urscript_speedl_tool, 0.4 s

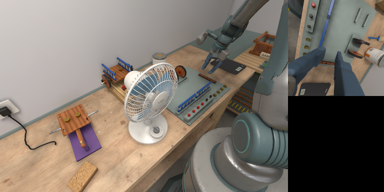R 337 478 706, -19 96 18, -66 -26 70, 31. Base. Camera 658, -3 70 71, 100 4 0

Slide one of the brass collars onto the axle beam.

speedl(in_tool([-0.225, -0.175, 0.040, -0.05, -0.03, 0.07]), a=5)
rq_move(167)
set_base([0.000, 0.000, 0.000])
